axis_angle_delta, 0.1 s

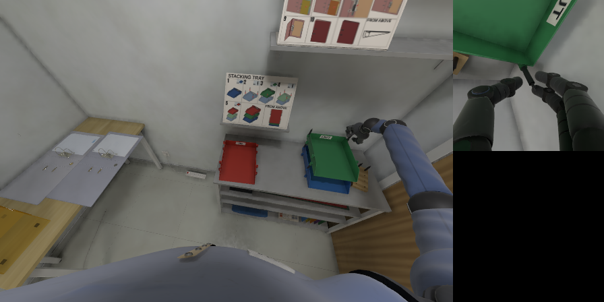R 1011 -762 211, 53 -28 -80, 83 39 41, 20, tips 0 -23 176, 15 22 178, -15 17 177. Base. Camera 133 1 977, 62 10 -78, 15 -99 -1

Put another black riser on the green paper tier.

position: 0.0 0.0 0.0; gripper: 2.4; thumb: 0.0 -0.1 0.0; index: 0.0 0.1 0.0; middle: 0.0 0.5 0.1
base: 0.0 0.0 0.0
